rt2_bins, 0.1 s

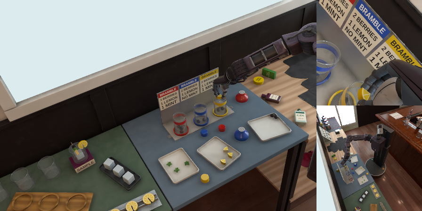R 615 -173 105, 0 0 -100, 100 -7 0, 14, tips 13 24 105, 20 50 106, 5 51 106, -8 34 53, -18 33 47. Base. Camera -58 633 966, 63 -44 -64, -66 -74 -14

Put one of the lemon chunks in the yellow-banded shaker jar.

0 128 128 128 128 128 128 215 128 126 128 128 130 129 128 129 128 128 128 128 128 128 128 128 128 128
